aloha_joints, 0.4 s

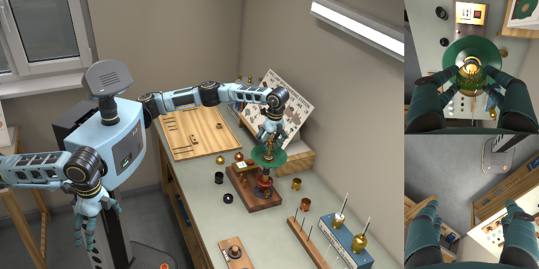R joints 37 134 -9 116 -43 102 103, 271 -390 423, 0 0 -100, 0 100 0, 112, tips 19 -66 131, 19 66 131, -19 66 131, -19 -66 131. L joints 105 29 -89 46 -86 105 63, 606 281 316, 0 0 -100, 71 71 0, 42, tips 19 29 131, 19 -29 131, -19 -29 131, -19 29 131. Torso joints 767. Base. Camera 754 -841 1175, -30 75 -59, 93 37 0
[1.828, 0.500, -1.561, 0.796, -1.504, 1.824, 1.091, 0.38, 0.019, 0.029, 0.131, 0.019, -0.029, 0.131, -0.019, -0.029, 0.131, -0.019, 0.029, 0.131, 0.654, 2.332, -0.158, 2.031, -0.746, 1.786, 1.802, 1.00, 0.019, -0.066, 0.131, 0.019, 0.066, 0.131, -0.019, 0.066, 0.131, -0.019, -0.066, 0.131, 0.767, 0.000, 0.000, 0.000]

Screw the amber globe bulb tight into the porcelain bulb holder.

[1.818, 0.506, -1.539, 0.804, -1.516, 1.827, 0.028, 0.37, 0.018, 0.029, 0.131, 0.019, -0.029, 0.130, -0.019, -0.028, 0.131, -0.019, 0.028, 0.130, 0.655, 2.332, -0.159, 2.032, -0.746, 1.786, 1.802, 1.00, 0.019, -0.066, 0.131, 0.019, 0.066, 0.131, -0.019, 0.066, 0.131, -0.019, -0.066, 0.131, 0.767, 0.000, 0.000, 0.000]
